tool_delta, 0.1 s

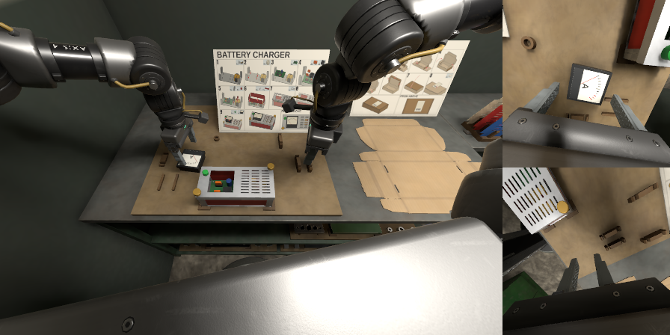R 161 376 304, 0 100 0, 28 0 96, 29. L -220 455 391, 0 100 -1, -14 -1 -99, 96. Base. Head -11 55. Camera 544, 0 82 57, 100 0 0

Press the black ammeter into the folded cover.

R500500500 L501500506501499500500 B500500500
